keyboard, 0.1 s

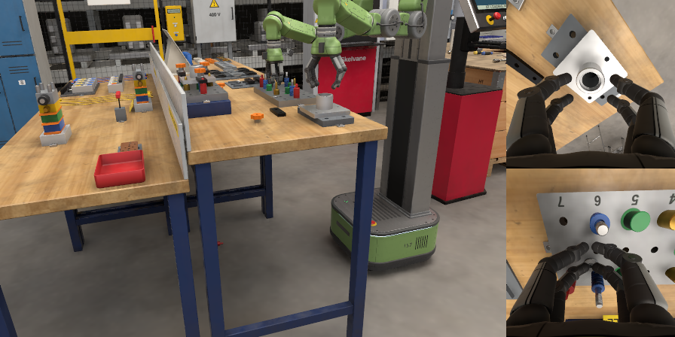R 85 297 1802, 0 100 0, 27 0 -96, 3, tips 19 -10 146, 18 10 147, -18 10 146, -18 -10 147. L 230 229 1320, 0 100 0, 86 0 -50, 56, tips 18 36 146, 18 -36 146, -18 -36 146, -18 36 146. Base. Camera 1225, -1 37 93, 100 4 0

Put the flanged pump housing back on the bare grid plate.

R> f2 x1
